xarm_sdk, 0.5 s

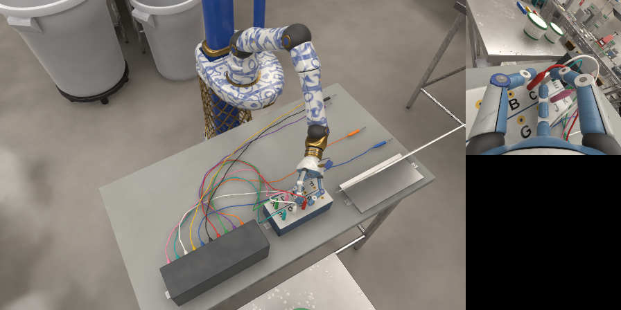R 737 -150 1001, 68 -68 -27, -69 -72 7, 27, tips 0 -22 147, 18 11 146, -18 11 146. Base. Camera 1080 -560 2007, -51 24 -83, 47 88 -4
arm.set_servo_cartesian([737.1, -150.2, 1001.2, 165.5, -73.9, -30.1])
arm.set_gripper_position(160)
arm.move_thumb(0.0, -21.8, 146.8)
arm.move_index(18.2, 10.6, 146.4)
arm.move_middle(-18.4, 10.7, 146.4)
base.move(0.0, 0.0, 0.0)

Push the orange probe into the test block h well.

arm.set_servo_cartesian([691.8, -80.2, 1033.0, 183.0, -62.0, -52.1])
arm.set_gripper_position(176)
arm.move_thumb(0.0, -22.6, 146.6)
arm.move_index(19.9, 11.5, 146.4)
arm.move_middle(-19.6, 11.7, 146.4)
